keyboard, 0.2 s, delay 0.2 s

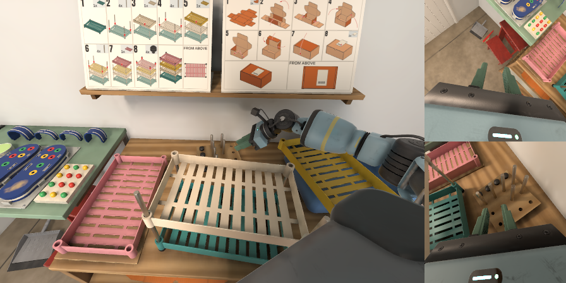R 109 474 544, -70 68 20, 29 1 96, 28. L -569 296 -56, -31 79 52, 85 0 52, 35. Base. Head -27 40. Camera 630, 0 64 77, 100 0 0

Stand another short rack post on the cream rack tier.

R> a9 f4 w20 e1 l2
